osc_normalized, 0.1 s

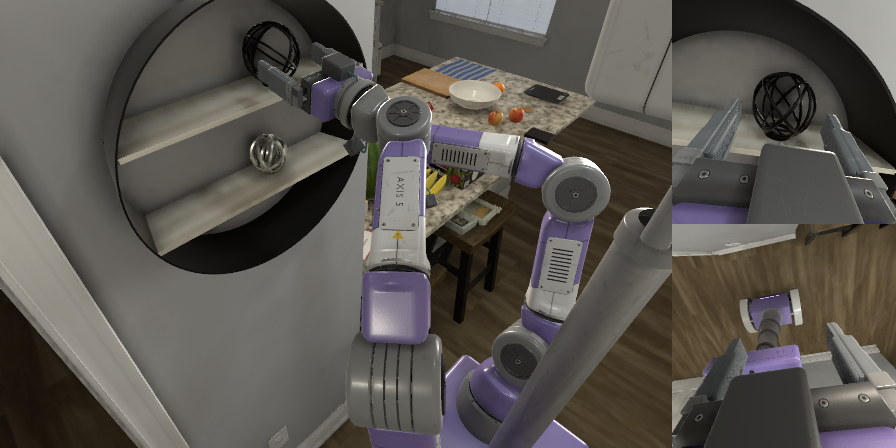R 383 -174 1375, 0 0 -100, 0 -100 0, 94. L 478 2 1766, 99 0 14, 0 -100 0, 94. Camera -29 392 2006, 54 -51 -67, -69 -72 -1

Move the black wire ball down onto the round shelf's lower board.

[0.000, 0.000, 0.000, 0.000, 0.000, 0.000, -1.00, 0.067, 0.002, -0.001, 0.000, 0.000, 0.000, -1.00]
